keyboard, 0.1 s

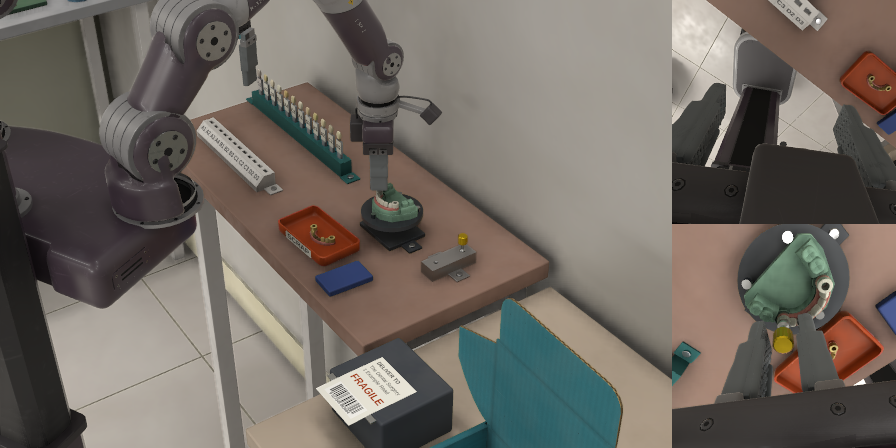R 37 959 1488, 0 100 0, -5 0 -100, 25. L -220 808 1603, 0 100 0, 86 0 -50, 94. Base. Camera 1061, -2 58 82, 100 4 0

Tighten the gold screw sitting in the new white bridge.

R> q8
